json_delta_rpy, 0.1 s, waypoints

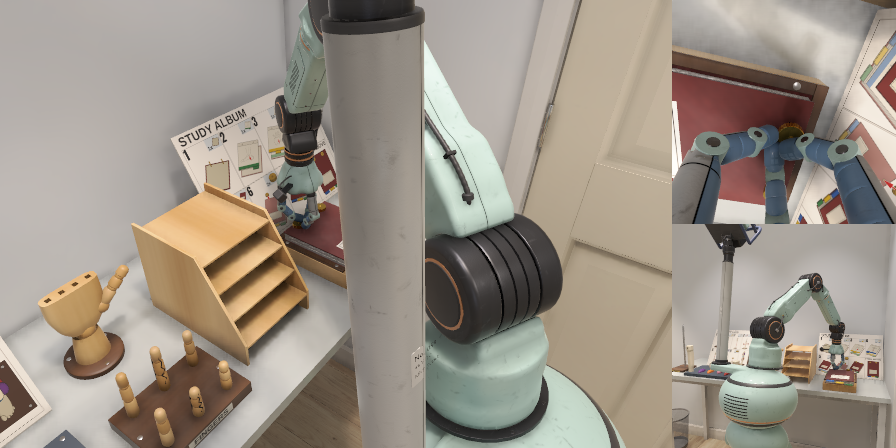R 488 -173 829, -1 0 -100, 99 -11 -1, 4, tips 0 -14 145, -2 4 137, -9 -5 140. Base. Camera -217 412 1482, 58 -57 -59, -69 -72 1

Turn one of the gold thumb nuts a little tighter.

{"arm": {"position": {"x": 2.8, "y": 2.3, "z": 3.0}, "rotation": {"roll": 0.1, "pitch": -0.2, "yaw": 0.4}, "grip": 0.33, "thumb": {"thumb_x": 0.0, "thumb_y": -18.0, "thumb_z": 2.0}, "index": {"index_x": 31.0, "index_y": 14.0, "index_z": 9.0}, "middle": {"middle_x": -19.0, "middle_y": 19.0, "middle_z": 6.0}}, "base": {"forward": -0.3, "left": -0.1, "turn_left": 0.0}}
